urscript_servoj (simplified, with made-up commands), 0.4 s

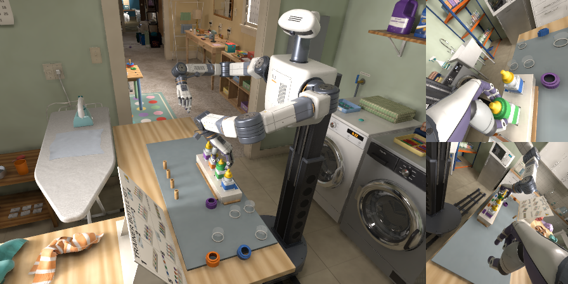R joints 33 71 -29 94 111 -88 -76, 450 -387 227, 0 1 -100, 0 100 1, 16, tips 15 25 124, 15 69 126, 6 43 74, -10 40 66, -22 39 59. L joints 81 8 -106 87 102 -103 -147, 409 44 123, 0 -1 -100, 68 -73 0, 42, tips 15 -17 124, 24 -74 125, 6 -74 125, -10 -42 56, -22 -42 51. Torso joints 830. Base. Camera 850 1027 866, -32 -80 -50, -94 35 4
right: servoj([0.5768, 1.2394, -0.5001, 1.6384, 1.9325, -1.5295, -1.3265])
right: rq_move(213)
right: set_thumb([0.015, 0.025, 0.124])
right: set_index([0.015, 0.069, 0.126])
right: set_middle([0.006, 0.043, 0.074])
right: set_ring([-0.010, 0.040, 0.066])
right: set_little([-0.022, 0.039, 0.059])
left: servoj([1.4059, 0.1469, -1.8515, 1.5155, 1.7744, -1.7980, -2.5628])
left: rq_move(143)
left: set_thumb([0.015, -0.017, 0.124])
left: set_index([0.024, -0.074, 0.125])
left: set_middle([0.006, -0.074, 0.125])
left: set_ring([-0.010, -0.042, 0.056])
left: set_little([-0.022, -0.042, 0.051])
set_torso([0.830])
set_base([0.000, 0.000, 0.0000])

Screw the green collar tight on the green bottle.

right: servoj([0.5761, 1.2402, -0.4996, 1.6387, 1.9329, -1.5287, -1.3270])
right: rq_move(214)
right: set_index([0.015, 0.068, 0.126])
right: set_little([-0.021, 0.039, 0.058])
left: servoj([1.4336, 0.1132, -1.8966, 1.5620, 1.6987, -1.8171, -2.7135])
left: rq_move(124)
left: set_thumb([0.015, -0.013, 0.125])
left: set_index([0.024, -0.079, 0.125])
left: set_middle([0.006, -0.079, 0.125])
left: set_ring([-0.010, -0.043, 0.056])
left: set_little([-0.021, -0.041, 0.052])
